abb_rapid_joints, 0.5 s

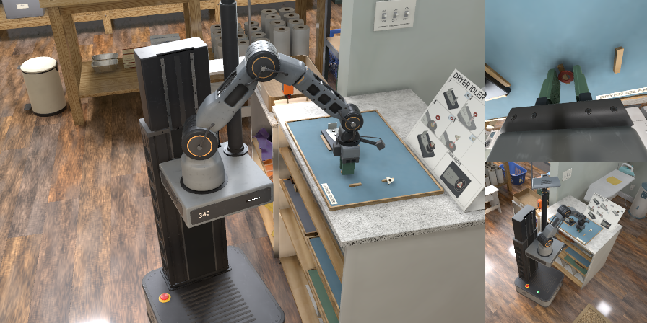R joints -68 33 100 0 47 0, 235 437 27, 0 0 -100, 93 -37 0, 26. Torso joints 462. Base. Camera 1506 -466 1076, -77 32 -55, 41 91 -4
MoveAbsJ [-68.2,32.8,100.4,0.0,46.5,-0.2], vmax, fine, tool0;
g_MoveTo 25.5;
Set_torso [461.8];
Set_base [0.0,0.0,0.0];

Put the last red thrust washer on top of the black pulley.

MoveAbsJ [-69.7,31.1,99.7,-0.1,48.9,4.0], vmax, fine, tool0;
g_MoveTo 0.3;
